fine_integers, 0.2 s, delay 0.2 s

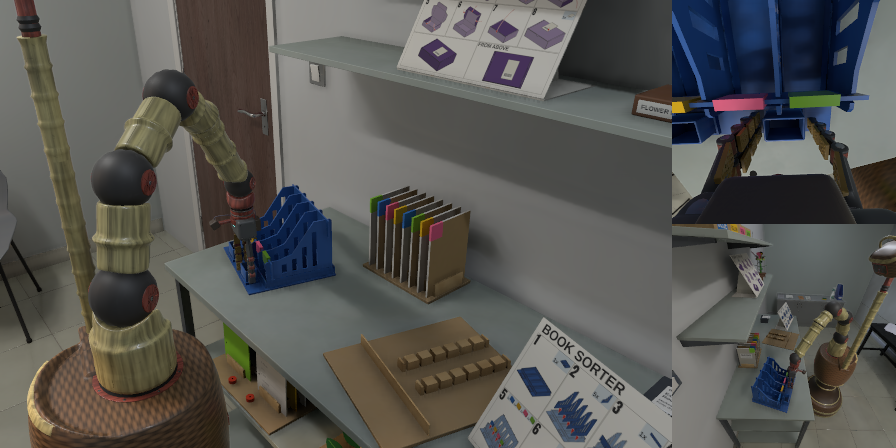R 403 405 35, 1 0 -100, -6 -100 0, 76. Base. Camera -27 -1064 917, 40 81 -44, 90 -44 -1
40264,40479,3483,-31402,925,-91,7555,0,0,0

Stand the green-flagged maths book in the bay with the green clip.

40343,40399,4583,-31387,931,-82,7595,-1,-17,-3
